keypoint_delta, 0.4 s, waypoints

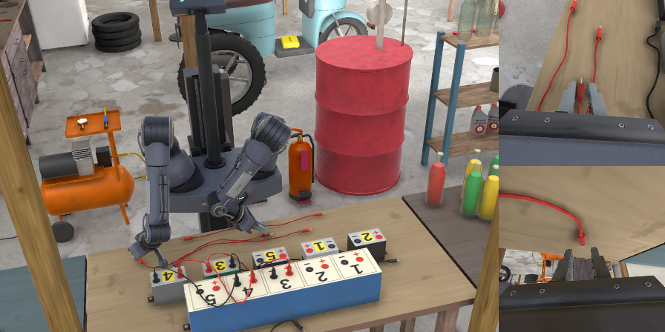R -441 1242 1467, -44 77 46, -72 0 -69, 28. L -16 1242 1578, 66 71 25, 35 0 -94, 19. Base. Camera 1282, -3 53 85, 100 5 0

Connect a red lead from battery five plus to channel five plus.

R503516498495500499497500497 L497521507501499496502499496 B500500500
